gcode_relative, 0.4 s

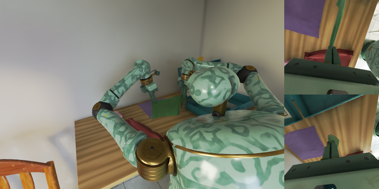R 606 -80 151, 1 11 -99, -99 -17 -3, 2. L 559 131 187, 8 -27 -96, -96 -27 0, 2. Base. Camera -150 305 544, 91 -14 -40, -18 -98 -8

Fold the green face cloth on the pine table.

T1 G91 G1 X11.6 Y-0.8 Z5.1 A-5.0 B0.3 C3.7 S0.0
T2 G91 G1 X5.9 Y1.0 Z-22.2 A0.3 B0.2 C-1.2 S0.0
